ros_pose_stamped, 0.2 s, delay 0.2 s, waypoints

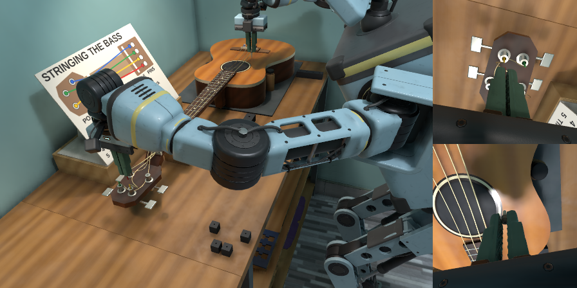R 549 -279 179, -1 0 -100, -100 0 1, 8. L 602 465 162, 1 -1 -100, 100 0 1, 2. Base. Camera 114 939 676, 37 -72 -59, -91 -40 -8
right_pose: {position: {x: 0.5489, y: -0.2792, z: 0.1793}, orientation: {x: 0.707, y: -0.707, z: -0.001, w: 0.004}}
right_gripper: {position: 0.0078}
left_pose: {position: {x: 0.6021, y: 0.4645, z: 0.1615}, orientation: {x: 0.707, y: 0.707, z: -0.001, w: 0.006}}
left_gripper: {position: 0.0017}
base: {forward: 0.0000, left: 0.0000, turn_left: 0.000}

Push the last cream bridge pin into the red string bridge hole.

right_pose: {position: {x: 0.5706, y: -0.3770, z: 0.1814}, orientation: {x: 0.709, y: -0.705, z: 0.000, w: 0.006}}
right_gripper: {position: 0.0001}
left_pose: {position: {x: 0.6022, y: 0.4646, z: 0.1622}, orientation: {x: 0.707, y: 0.707, z: -0.001, w: 0.006}}
left_gripper: {position: 0.0000}
base: {forward: 0.0006, left: 0.0003, turn_left: 0.000}
